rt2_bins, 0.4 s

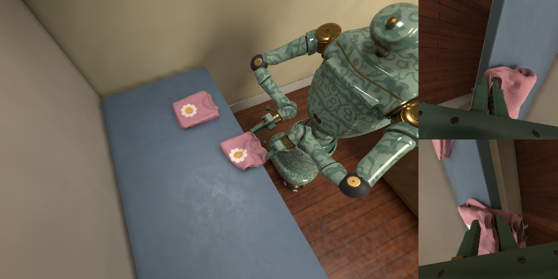R 480 -88 29, 89 -1 -46, -46 0 -89, 28. L 496 74 28, 71 1 -71, 71 0 71, 5. Base. Camera 892 319 971, -16 -43 -89, -92 38 -2

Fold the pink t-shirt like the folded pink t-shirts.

0 138 127 123 128 127 128 191 128 128 128 128 128 128 255 128 128 128
